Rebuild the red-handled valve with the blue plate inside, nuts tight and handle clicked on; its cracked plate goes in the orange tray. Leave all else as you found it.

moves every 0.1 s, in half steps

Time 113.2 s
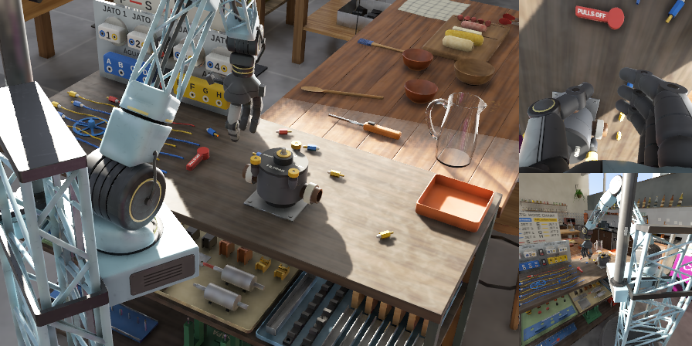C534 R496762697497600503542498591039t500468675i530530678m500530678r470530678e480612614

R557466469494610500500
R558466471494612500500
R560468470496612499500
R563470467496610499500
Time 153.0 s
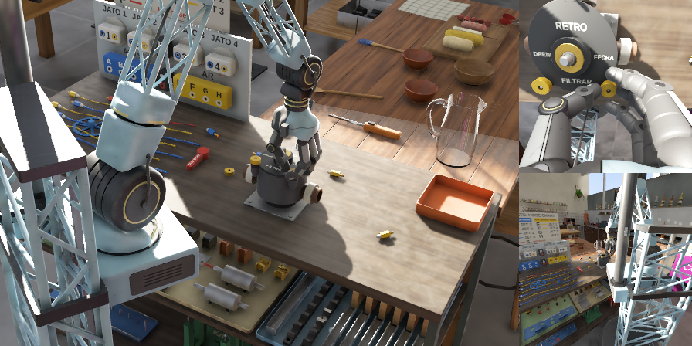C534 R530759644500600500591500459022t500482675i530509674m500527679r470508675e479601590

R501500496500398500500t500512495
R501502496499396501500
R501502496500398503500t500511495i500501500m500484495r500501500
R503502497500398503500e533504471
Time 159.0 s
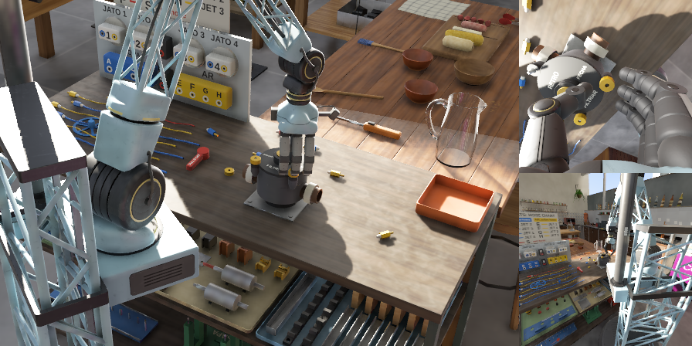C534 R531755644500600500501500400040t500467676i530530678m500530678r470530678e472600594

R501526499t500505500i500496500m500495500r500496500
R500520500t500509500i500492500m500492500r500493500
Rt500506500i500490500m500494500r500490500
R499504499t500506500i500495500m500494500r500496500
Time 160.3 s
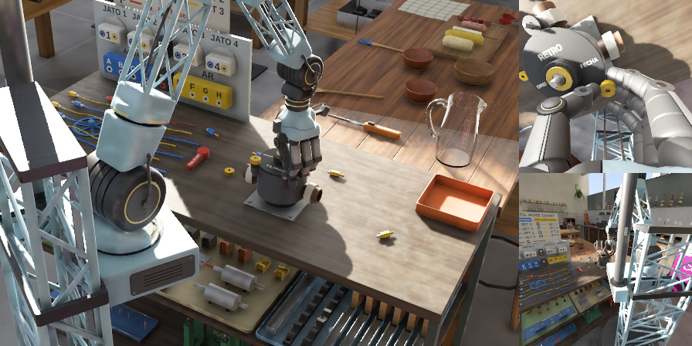C534 R530759644500600500562500422021t500481675i530511675m500526679r470512675e478601591

R499500496500398500500t500513495i500499500r500499500
R499500496500398500500t500512495m500483495
R499500496501400501500t500511497i500501501m500484496r500501501
R499500496500400503500t500510497m500486496
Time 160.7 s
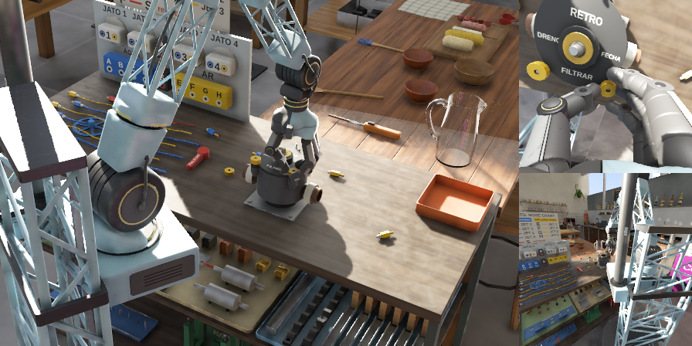C534 R530759644501600500598499482022t500481675i530510675m500526679r470512675e482601587

R500500497500398503500t500509497i500502501m500487497r500502501
R500500497499398501500t500507498i500502501m500488497r500503501
R500500497500398500500t500504498i500503501m500489497r500503501
R500502497501400501500t500502499i500504501m500490497r500504501e533504471
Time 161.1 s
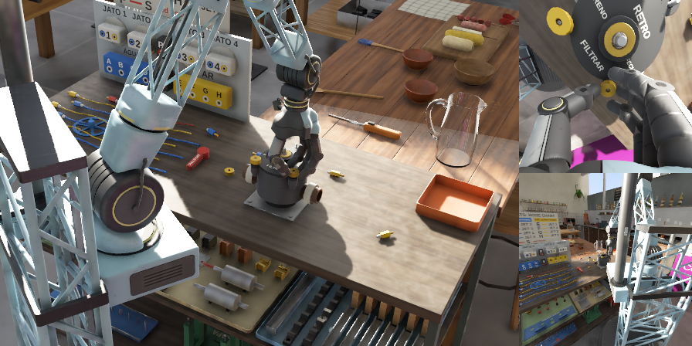C534 R530758643501600500586499551022t500480675i530513676m500526679r470514676e487601582

R501502499500400503500t500501499i500504501
R501500499499398501500m500491498
R499500499499398501500t500505498i500501500m500488497
R500500497499398501500t500510496i500497499m500487496r500498499
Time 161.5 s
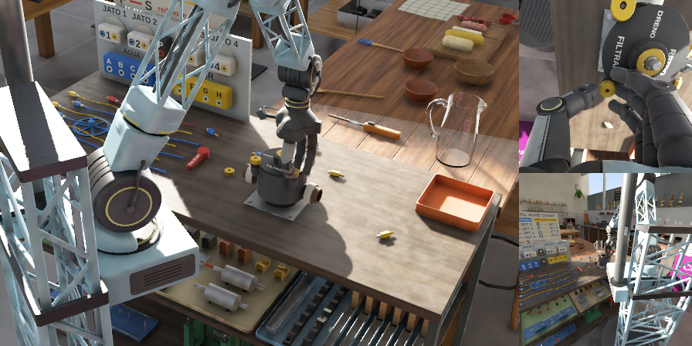C534 R531758643501600500532500595023t500479675i530516677m500525679r470517677e493602576

R501502499499398501500t500513495i500495498m500485495r500496498
R501502499500396500500e537514466
R503500500500394500500m500484495
R503500500500394503500
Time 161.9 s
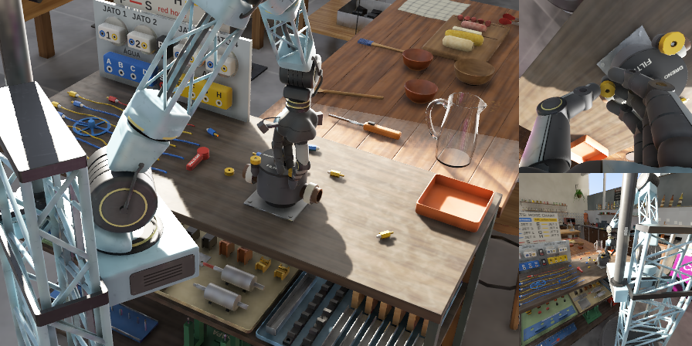C534 R531758643501600500460500592021t500480675i530512675m500525679r470513675e500604570

R501500501499394501500r500499500
R501500501500394500500t500511496
R500500503500394500500
R500500503499394501500
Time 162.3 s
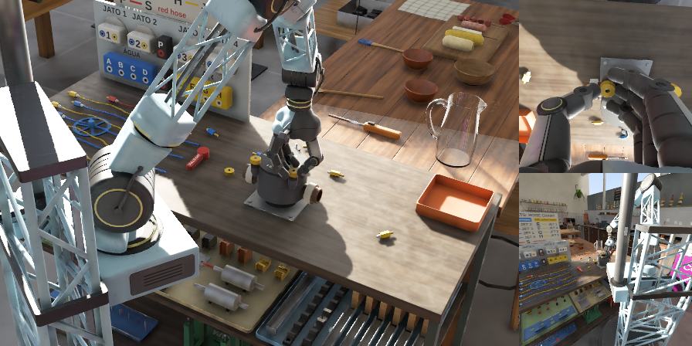C534 R532758643501600500408500540021t500480675i530511675m500525679r470512675e508608564

R500500503499400501500t500510497i500501501m500486496r500501501
R500500503500410500500e544530465
R500500503500432500500t500505498m500493498
R499502501500462500500t500500499i500499499m500499500r500499499
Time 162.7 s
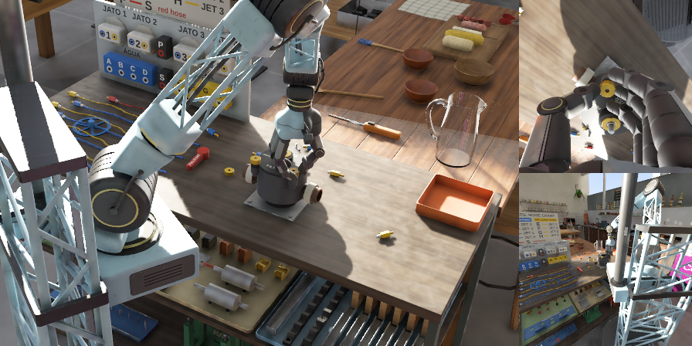C534 R532758644500600500402500479022t500480675i530512676m500525679r470513676e516614557

R499502501t500499500i500500499m500501500r500500499
R500500500500498500500
R500500500t500499500i500502500m500501500r500502500
Ri500502500r500502500
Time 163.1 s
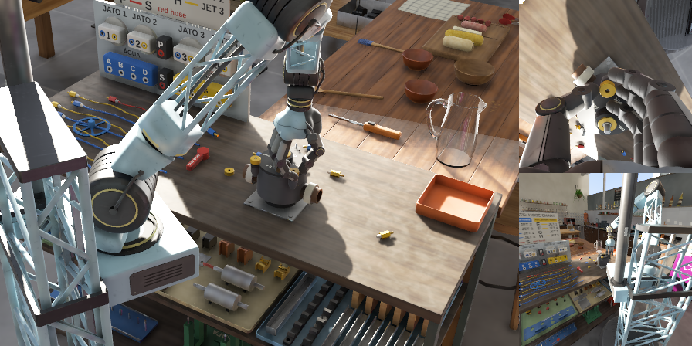C534 R532758644500600500404500473025t500478675i530512675m500527679r470513675e517614557

Rt500495500i500506501m500505500r500506501
Rt500490500i500513502m500507499r500512502
Rt500490500i500514502m500506499r500513502
Rt500493500i500511502m500502499r500510502
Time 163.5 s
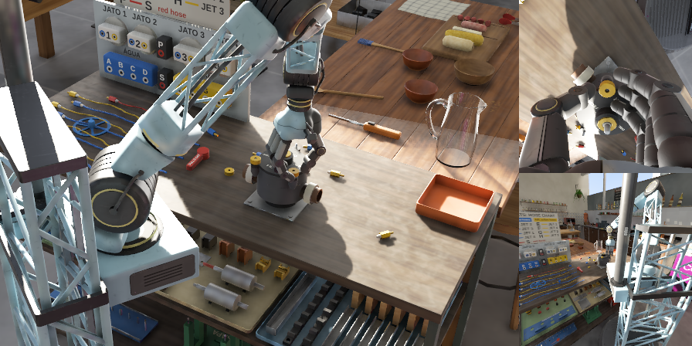C534 R532758644500600500404500473038t500471676i530523677m500532679r470523677e517614557

R500490500500522500500t500497500i500507501m500499499r500506501
R500480497500554500500m500497500
R499474499500582500500
R497480497500598500500
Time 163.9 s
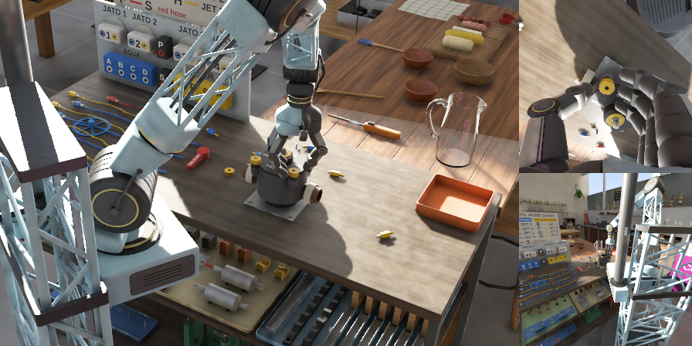C534 R532755644500600500400500505040t500468676i530530678m500531678r470529678e511610559

R499488496500606500500
R499494496500606500500
R497498497500604500500r500501500
R499500499500602500500
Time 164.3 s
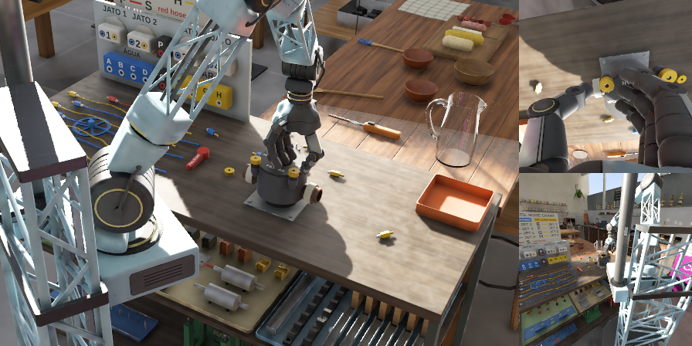C534 R531754643500600500430500571039t500468676i530530678m500530678r470529678e501604565

R497500500501602499500
R496500499501604499500
R496500499500604500500
R497500500500602500500
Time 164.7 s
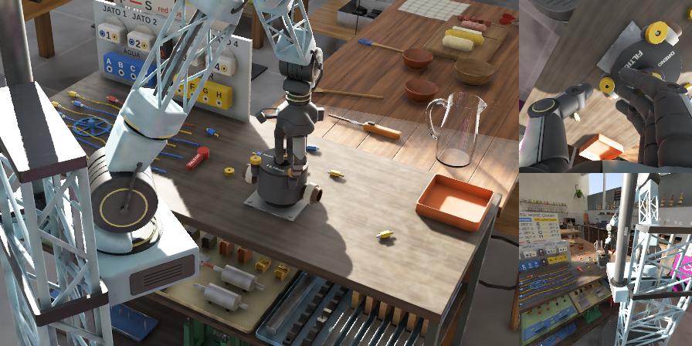C534 R530754643500600500496500600039t500468676i530530678m500530678r470530678e494601571

R499500501500598500500
R497498503500598500500e479494521
R499498501500598500500
R500500500500598500500
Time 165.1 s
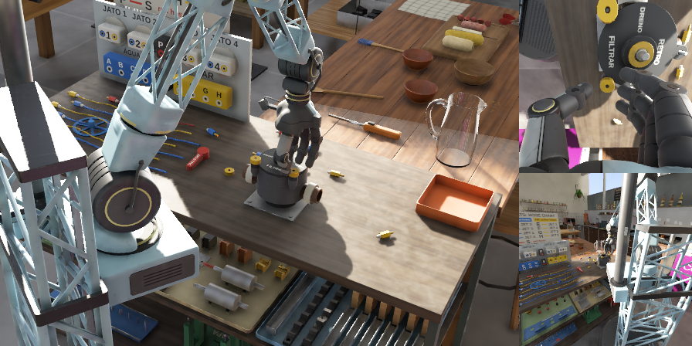C534 R530754643500600500561500579039t500468676i530530678m500530678r470530678e489600576

R499500501500598500500
R497500503499600499500
R500500503499600499500
R500500503500598500500
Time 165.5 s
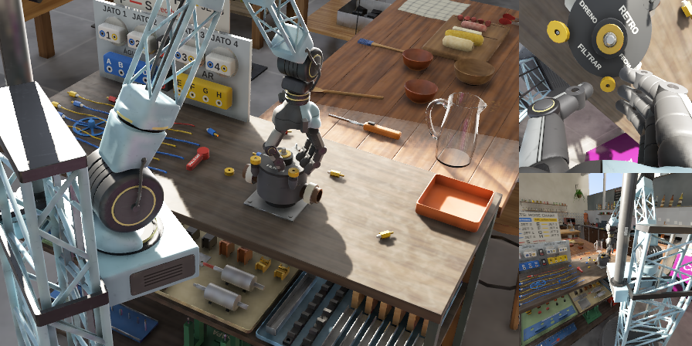C534 R530754644500600500598500521039t500468676i530530678m500530678r470530678e484599581

R501500501500598500500
R501500501500598500500
R501500501499598499500
R501500501500598497500
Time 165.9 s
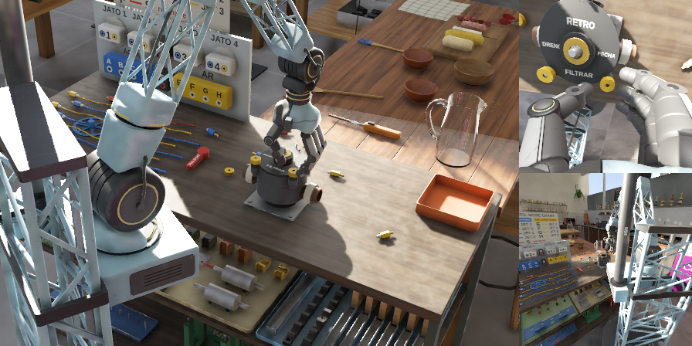C534 R530754644500600500589500454039t500468676i530530678m500530678r470530678e480599585

R501500501501598499500e484500515
R501498501500598500500
R503498500500598500500
R503500500499592499500
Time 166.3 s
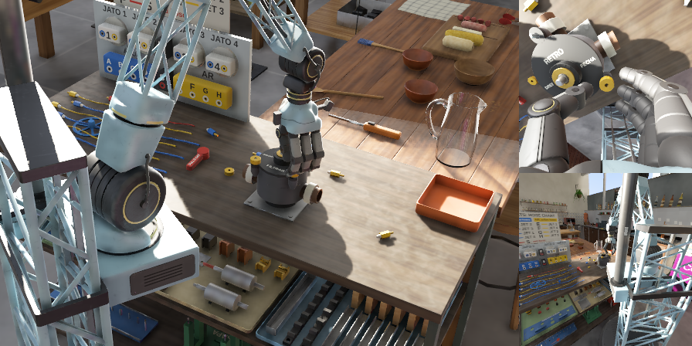C534 R531754644500600500538500408039t500468676i530530678m500530678r470530678e476599589

R501502499499580499500
R503512500500550500500
R501522499t500501500i500499500m500498500
R500524500t500504500i500496500m500495500r500496500
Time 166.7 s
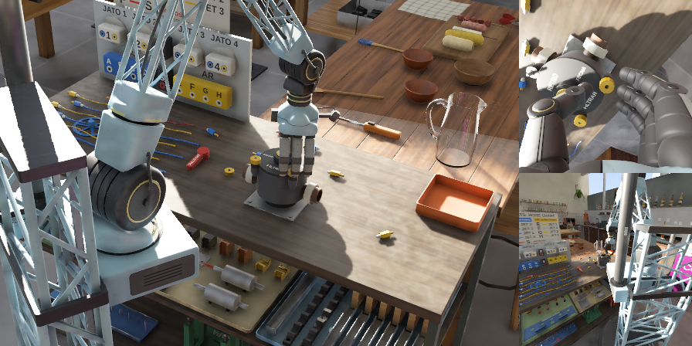C534 R531756644500600500501500400039t500468676i530530678m500530678r470530678e475600593

R500518500t500508500i500492500m500492500r500493500
R500510500t500510500i500490500m500495500r500490500
Rt500504500i500495500m500500499r500496500
Rt500504500i500495500m500501499r500496500
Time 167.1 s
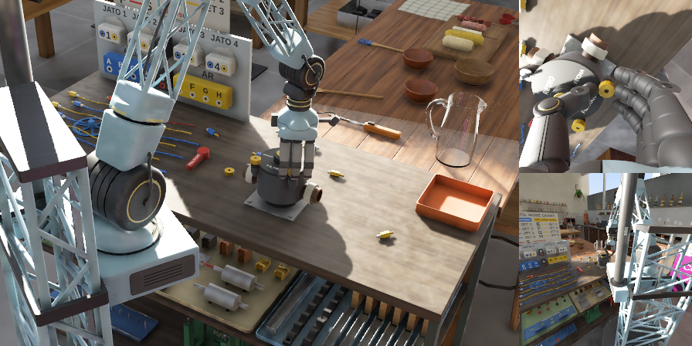C534 R531758644500600500501500400026t500476676i530521678m500525678r470522678e476601594

Ri500499500m500497499r500500501
Rt500509497i500496499m500493499r500496499
R499500499500484500500t500515494i500493497m500489497r500493497
R497500500500448500500t500517493i500492497m500488497r500492497
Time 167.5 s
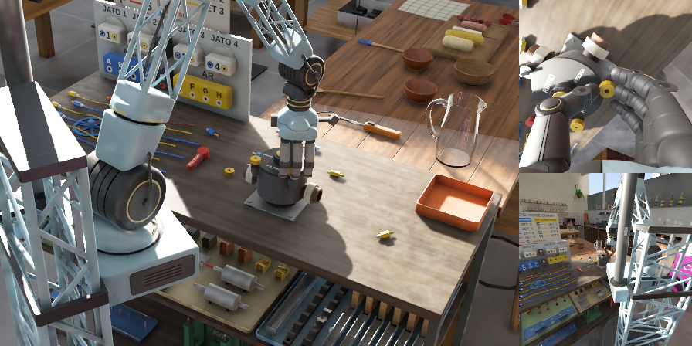C534 R531759644500600500509500400022t500479675i530516676m500525678r470517676e476601594

R496500499500416500500t500517494i500493498m500487497r500493498
R497500497500400500500t500515494m500486496
R496500496500398500500m500485496
R497500494500398500500i500498500m500484496r500498500e527500468
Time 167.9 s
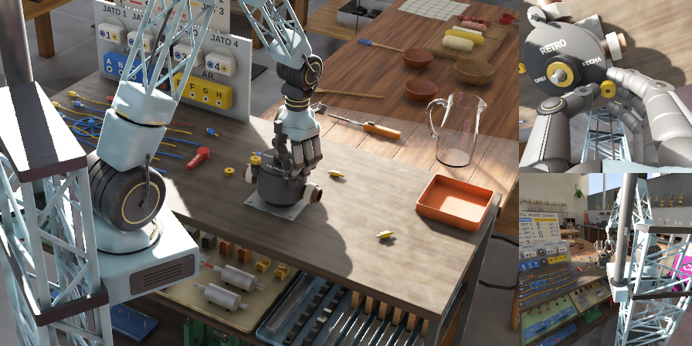C534 R530759645501600500570499428022t500481674i530510675m500526678r470512675e480601590

R499500496501398501500
R500500494500396503500t500514495
R499500496499396501500t500513495i500501500
R499500496500398500500t500512496r500501501
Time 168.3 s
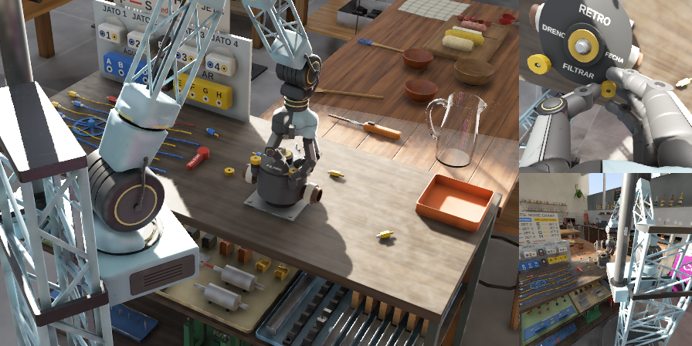C534 R530758644501600499600499492021t500481674i530510675m500526679r470511675e485601585

R500500494501398501500t500510497i500502501m500486497r500502501
R501500496500398503500t500508498i500502501m500487497r500503501
R503502497499398501500t500507498i500502501
R503502497499400501500t500504498i500503501m500489497r500503501
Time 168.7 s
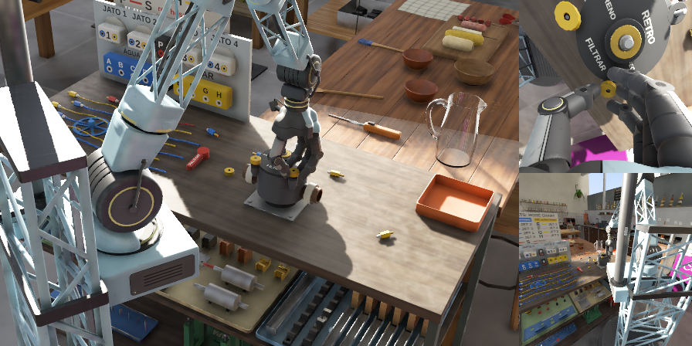C534 R530758643501600500580499560022t500481675i530512676m500526679r470513676e489601580

R501502499500400503500t500503499i500504501m500490497r500503501
R501502499500398503500t500501499i500504501m500491497r500504501e536510468
R501502499500396500500t500502499m500490497
R501502499500394500500t500506498i500500501m500489497r500501500
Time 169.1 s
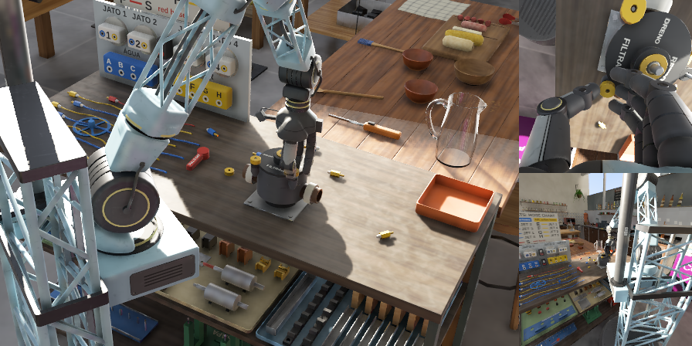C534 R531758643501600500521500598023t500479675i530516677m500525679r470517677e496603574

R501500499499394501500t500510496i500497499m500488496r500497499
R501500499499394501500t500514495i500495498m500486496r500495498e543516464
R503500500499394501500t500513495
R503500500501394501500t500512496
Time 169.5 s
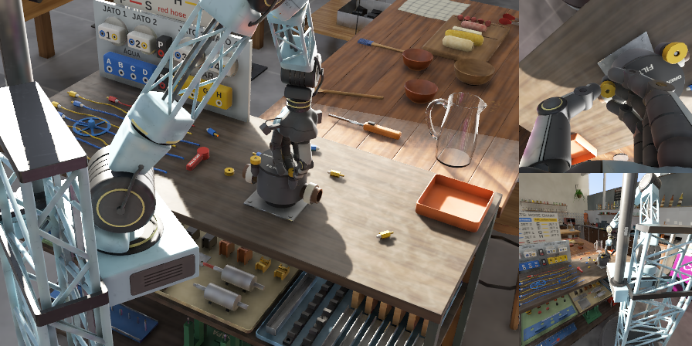C534 R531758643500600500449500586022t500480675i530511675m500525679r470513675e503606567

R503502503500394500500t500510496
R501500504500394500500t500509497i500501501m500487496r500501501
R501500504499394501500t500508497
R500500503499394501500t500507497i500502501r500502501
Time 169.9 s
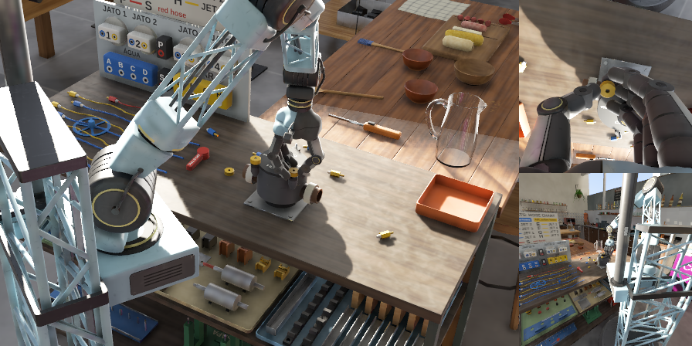C534 R532758643500600500404500528022t500480675i530512676m500525679r470514676e512611560

R500500503500402500500t500507498m500489497e547534462
R500500503500412500500t500506498m500490497
R500502503500440500500t500503499m500496499
R500502503500468500500t500501500i500499500m500501500r500499500
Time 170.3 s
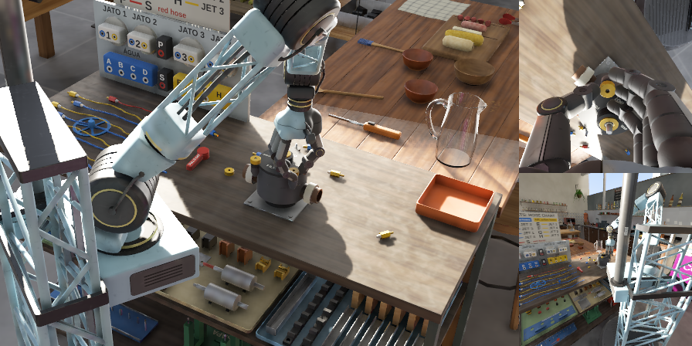C534 R532758644500600500403500475023t500479676i530513676m500526679r470514676e520617554

Rt500499500i500500499r500500499
R500500500i500501500m500501500r500501500
Rt500499500i500502500r500502500
Rt500498500i500503501m500502500r500503501
Rt500494500i500508501m500505500r500508501
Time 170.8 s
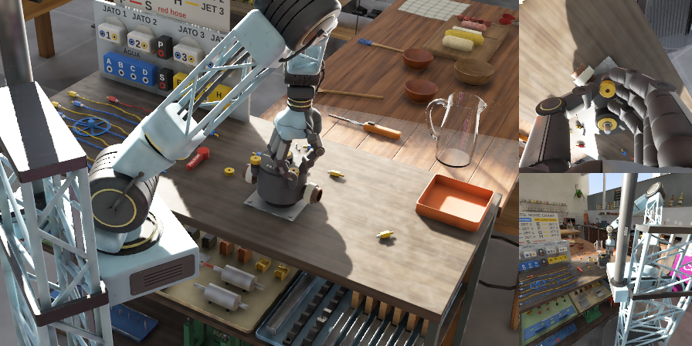C534 R532758644500600500404500473027t500477676i530515676m500528679r470516676e521617554

Rt500489499i500514501m500507499r500512501
Rt500491500i500513501m500505499r500512501
R500498500500504500500i500509501m500502499r500508501
R499488499500528500500i500505501m500499500
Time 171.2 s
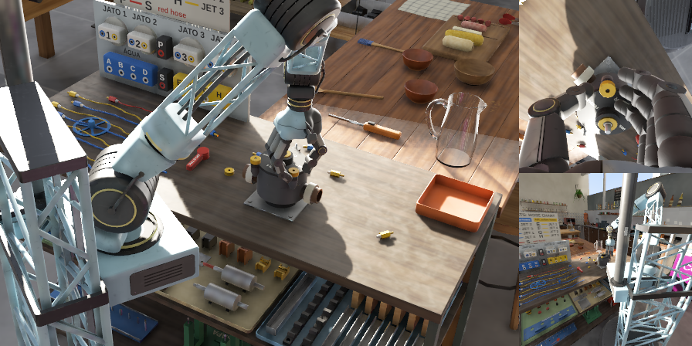C534 R532758644500600500403500476041t500468676i530528678m500533678r470528677e521617554

R500478497500560500500m500498500r500502501
R497476497500586500500m500497500
R497482497500600500500
R497490497500606500500
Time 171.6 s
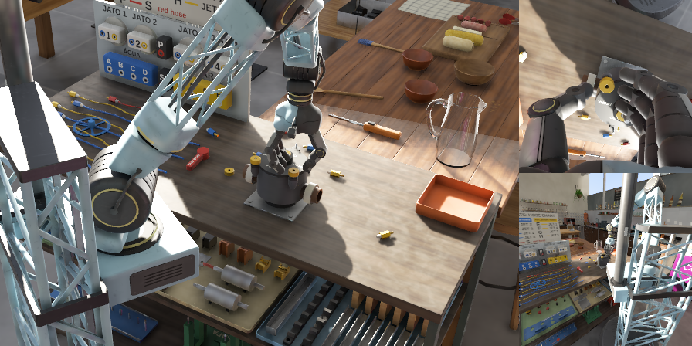C534 R531754643500600500407500536039t500468676i530530678m500531678r470530678e511610558

R497494497500606500500
R497498497500604500500
R499500499500602500500e464482529
R497500500500602500500
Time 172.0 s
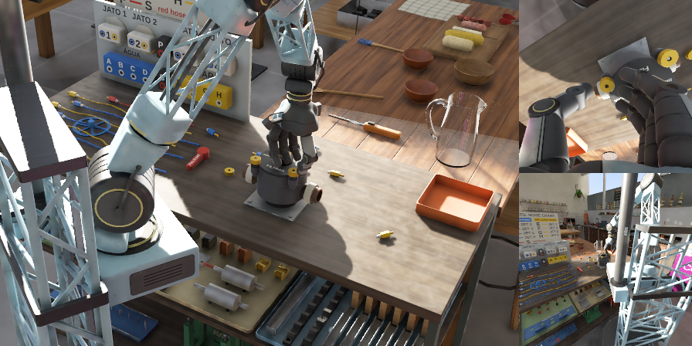C534 R531754643500600500455500589039t500468676i530530678m500530678r470530678e502605564

R497500500500602500500
R497500500500604500500
R497500500500604500500
R497500500500602497500
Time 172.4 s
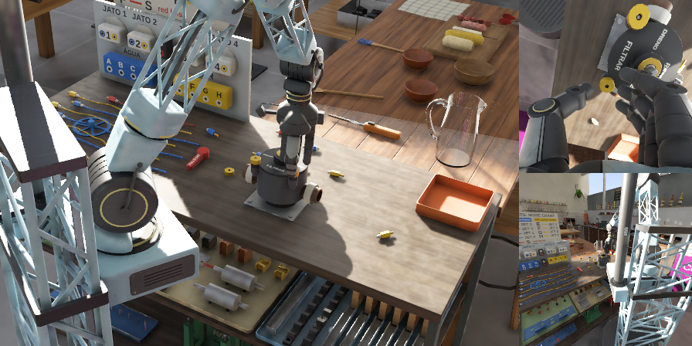C534 R531754643500600500527500596039t500468676i530530678m500530678r470530678e495602571

R497500500499600499500
R497498503500600500500
R500498503500598500500e480494520
R499500501501598499500
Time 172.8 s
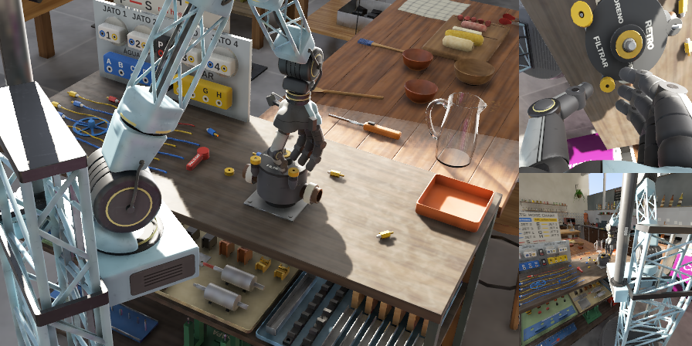C534 R530754643500600500582500557039t500468676i530530678m500530678r470530678e489600576

R499500501501598499500
R500500503500598500500
R501498501500598500500
R501500501499598499500
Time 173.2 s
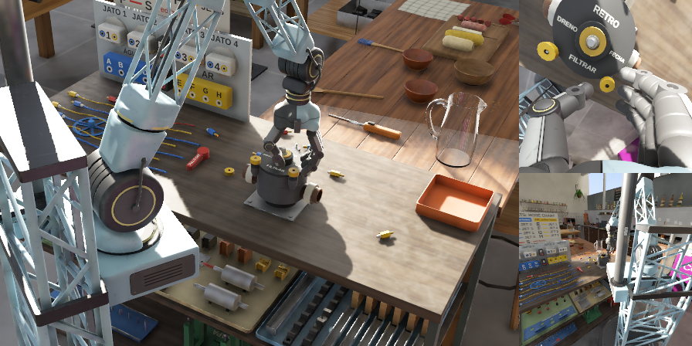C534 R530754644500600500600500490039t500468676i530530678m500530678r470530678e484599580

R501500501499598499500
R500500503500598500500
R501500501500600500500
R503498500500600500500e484500515
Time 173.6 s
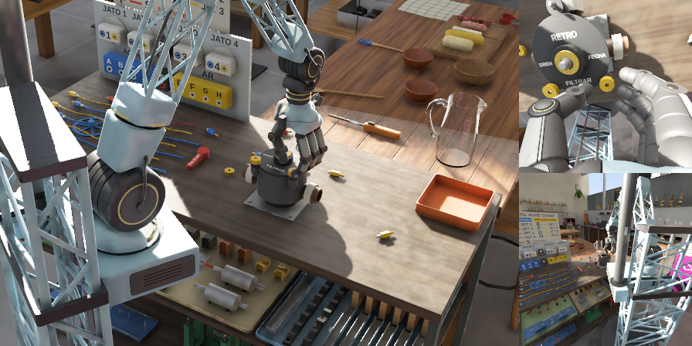C534 R531754644500600500570500428039t500468676i530530678m500530678r470530678e480599585

R501500501499598499500
R503500500499596499500
R501500501501588499500
R503502500501572499500
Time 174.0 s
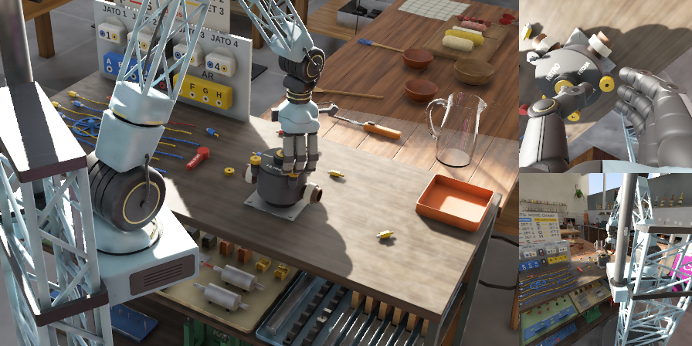C534 R531754645500600500512500401039t500468676i530530678m500530678r470530678e477599588

R501514499500540500500
R500524500t500502500i500498500m500498500r500497500
R500526500t500506500i500494500m500494500r500494500
R500516500t500509500i500491500m500491500r500490500
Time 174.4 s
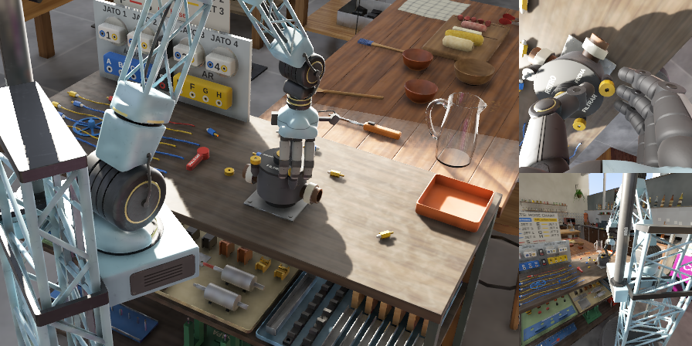C534 R531758644500600500501500400033t500471676i530527678m500527678r470526678e477601592

Rt500510500i500495500m500490500r500494500
R500502500t500505500i500495500m500501500r500494500
Rt500501500i500499500m500499500r500499500
Rt500505498i500497499m500495498r500497499
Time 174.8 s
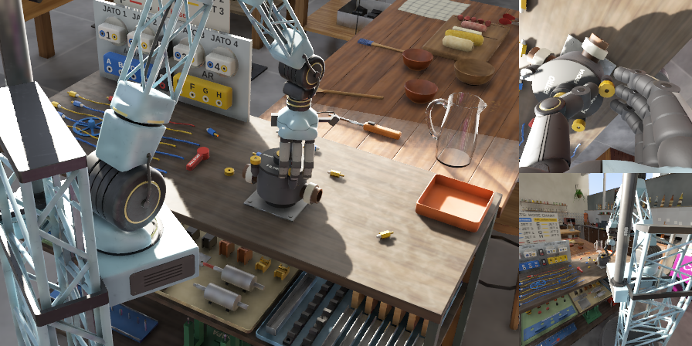C534 R531758644500600500501500400026t500477676i530521678m500526679r470520678e478601592

Rt500511495i500494498m500490497r500494497
R499500499500474500500t500517493i500491497m500487496r500491497
R497500500500436500500
R496500499500408500500m500486496
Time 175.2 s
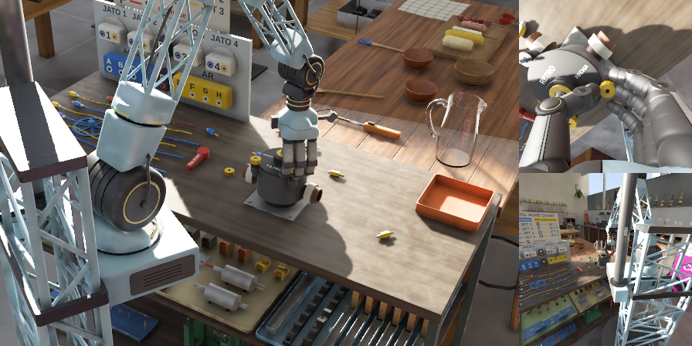C534 R531758645500600500529500404022t500480674i530513675m500526678r470512675e479601591

R497500497500398500500t500515494i500497499m500485496r500497499e526498472
R497500497500398500500m500484496
R499500496500398500500
R497500494501398501500r500499500
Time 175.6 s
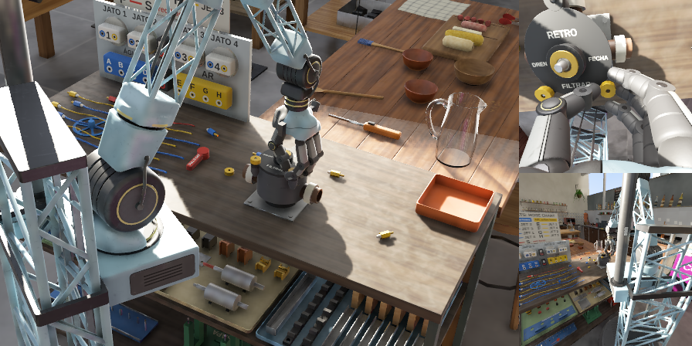C534 R530758644501600500584499446022t500480674i530511675m500526679r470510675e483601586

R499500496500398503500
R499500496499398501500
R500500497500398500500
R501500496501398501500t500512495m500483495
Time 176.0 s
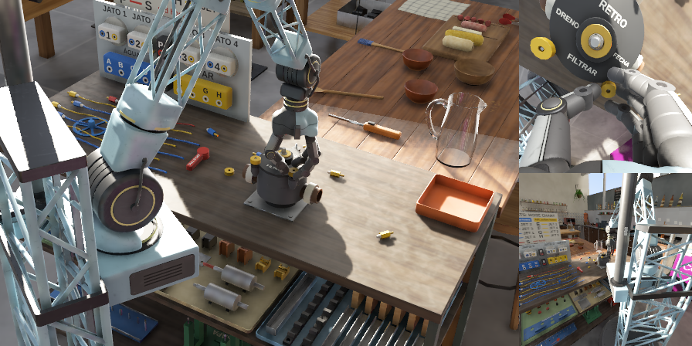C534 R530758644501600500599499515022t500481674i530511675m500526679r470510675e488601582

R501500496500398503500t500512496i500500501e534508466
R501500496499398501500t500511496r500501500
R503500497499398501500
R501500499499398501500t500510497m500485496r500501501
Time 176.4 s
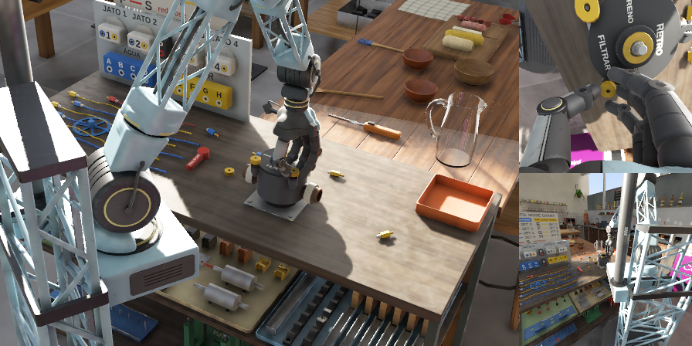C534 R530758643501600500564500576022t500481675i530511676m500526679r470510675e493602576

R501502499500398503500t500509497i500501500m500486496r500501501
R501500499501396501500t500509497m500485496r500501501e539514465
R503500500500396500500t500507498i500502501m500488497r500502501
R503500500499394501500t500506498i500502501
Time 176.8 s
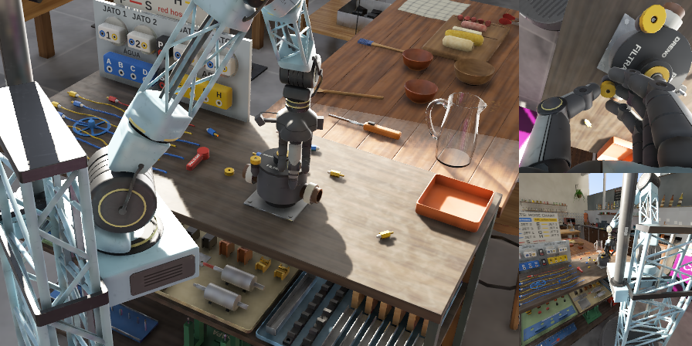C534 R531758643501600500497500600023t500480675i530513676m500526679r470512676e500604569

R503500500499394501500t500505498i500503501m500489497r500502501
R503502500499394501500t500505498
R501502501500394500500t500504499i500502501m500490498r500502501e547526462
R501502501500394500500m500489497
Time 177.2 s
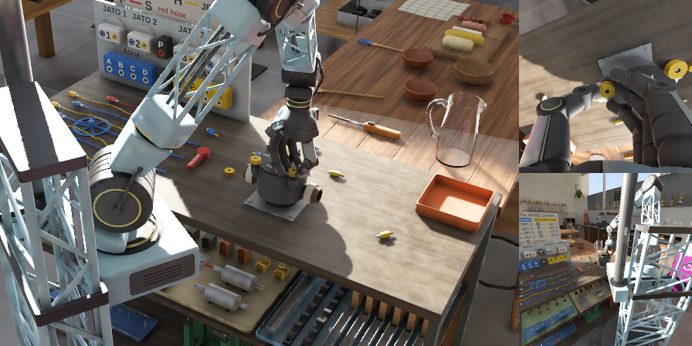C534 R531758643501600500430500571023t500478676i530515677m500525679r470513677e509609563

R503500503500394500500t500506498r500501500
R503500503499394501500
R503502503499396501500t500506498m500491497
R501502501499402501500t500505498m500490497e548540464
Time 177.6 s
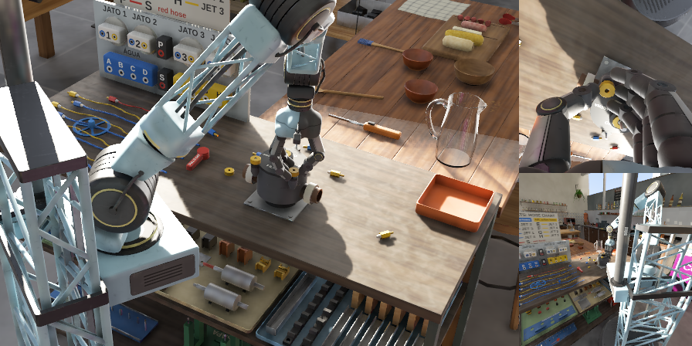C534 R532758644500600500400500505023t500479676i530516677m500525679r470514677e518615555

R500500503500414500500m500491497
R500496503500446500500t500506498m500489497
R500490500i500500499
R500480500t500507498r500499500
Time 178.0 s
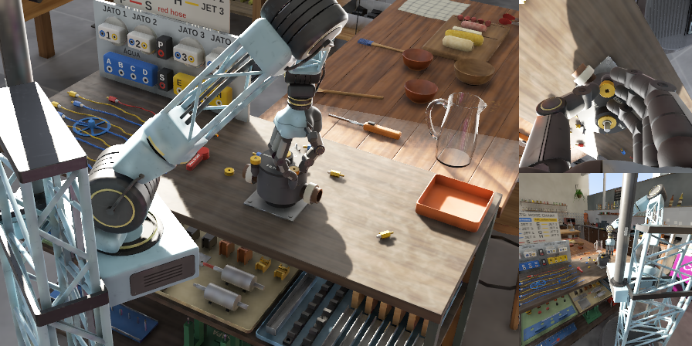C534 R532757644500600500404500473023t500479676i530515677m500525679r470514677e524620551

R500474500i500499500
R500480500t500508498i500499500m500488497
Rt500509497r500499499
Rt500508497
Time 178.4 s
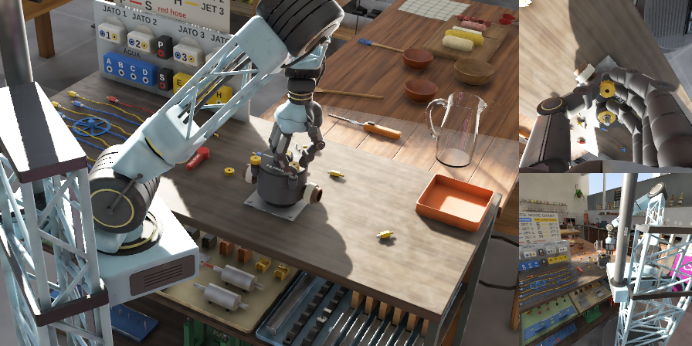C534 R532753644500600500404500473023t500479676i530515677m500525679r470513676e522618549

Rt500506498m500489497
Rt500505499i500501500m500490497r500501501
R500494500t500509497i500498499m500486495r500499500
R500482497t500515494i500495498m500483494r500496499
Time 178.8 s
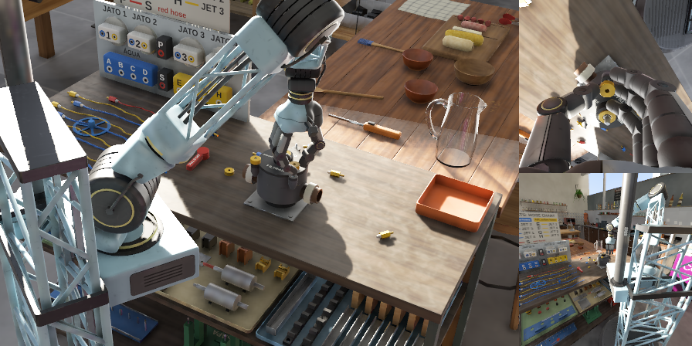C534 R532753644500600500404500473023t500479676i530514676m500525679r470513677e522618549

R504472487500512500500t500517493i500494498m500482494r500495498
R510470470500532500500t500517493r500495498
R517482455500554500500m500480494
R522504442500572500500
